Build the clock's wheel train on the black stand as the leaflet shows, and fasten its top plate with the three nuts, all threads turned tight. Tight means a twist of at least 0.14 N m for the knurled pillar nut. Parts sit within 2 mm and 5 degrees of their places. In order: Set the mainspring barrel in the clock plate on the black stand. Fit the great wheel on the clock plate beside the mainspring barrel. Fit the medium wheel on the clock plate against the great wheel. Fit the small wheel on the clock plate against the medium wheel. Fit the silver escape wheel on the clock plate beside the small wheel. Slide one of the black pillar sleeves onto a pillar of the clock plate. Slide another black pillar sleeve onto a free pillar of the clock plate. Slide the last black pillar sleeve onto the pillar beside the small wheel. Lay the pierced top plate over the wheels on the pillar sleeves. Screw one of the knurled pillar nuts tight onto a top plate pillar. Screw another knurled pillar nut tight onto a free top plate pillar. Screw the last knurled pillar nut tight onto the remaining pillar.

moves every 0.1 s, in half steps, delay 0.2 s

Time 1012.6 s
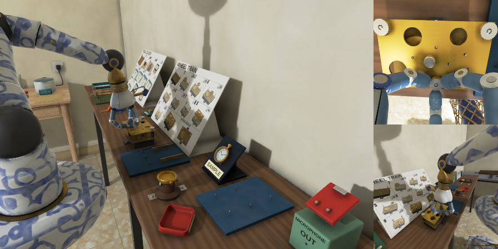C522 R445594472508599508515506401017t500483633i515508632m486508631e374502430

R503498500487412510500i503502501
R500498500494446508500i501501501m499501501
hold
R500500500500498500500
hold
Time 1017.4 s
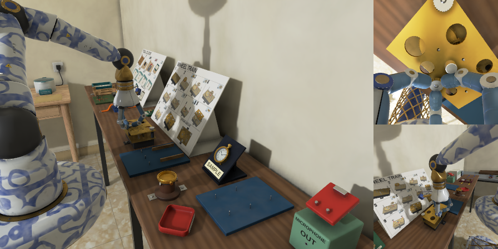C522 R445594472500600500568500427014t500486633i514508633m486508633e383498431

Rt500506494i490494491m511494491
R500500500500504500500t500508494i488493490m512493490
R500500500500530500500t500505497i492496494m509495494
R498500499500556500500i491495494
R500500500500568500500t500506496i490495493m509494493e479524513
R500500500500572500500t500505497m508494494
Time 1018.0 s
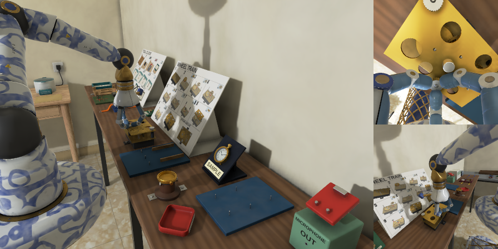C522 R445594472500600500545500411013t500486632i514506632m488508632e382500432

R500500500498572499500t500506496i488496493m508493494
R501500498498572499500
R501500498500572500500i487498493m507492494e483528514
R501500498500568500500i486498492m508490493
R498502499500542500500t500507495i485498490m509489491
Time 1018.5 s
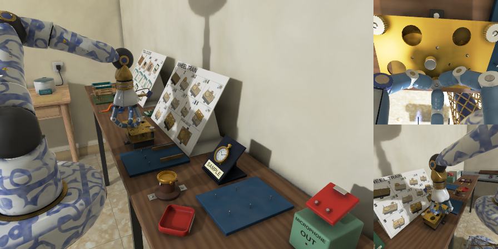C522 R445593472500600500479500402013t500486632i515505632m489510632e377507436

Rt500509494i483498489m510488490
hold
Rt500509495
Rt500507496i487499492m508492493
Rt500502499i495500498m503496498
R500502500500492500500t500499500i501500500m499500500
R500502500500458500500t500498500i501501500m499501500
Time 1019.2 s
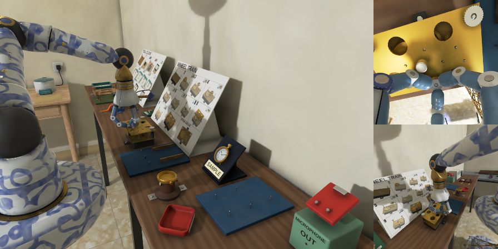C522 R445593472500600500468500405013t500486631i515505632m489509632e376509437

R500502500500424500500t500497500i502501500m498501500
R500500500500408500500t500497500i503501500m497502500e519472487
R500500500500404500500t500496500i504502500m496503500
R501500498500404500500
R501498498500412500500t500498501i501503501m497500501
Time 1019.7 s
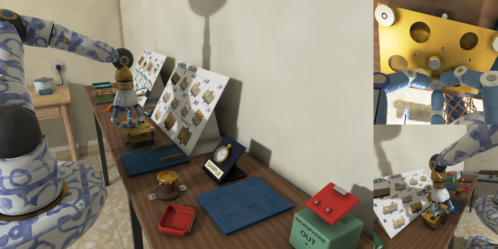C522 R445594472500600500541500409022t500481631i518506632m485512632e380503434

R500498500500446500500t500499501m497499501
R500498500500482500500t500499501i499503501
Ri499502500
hold
Rt500503500i497499499m502498500
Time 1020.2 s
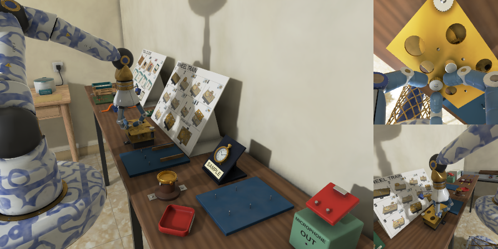C522 R445593472500600500568500427025t500479633i518510633m482511633e383498431

Rt500505500i495497500m504497500
Rt500505500
Rt500504500i496498500m504497500
Rt500504500i495497500m504497500
Rt500499500i499500500m504497500
Rt500501499i497498498m503498498
Rt500502497i495497495m504498496
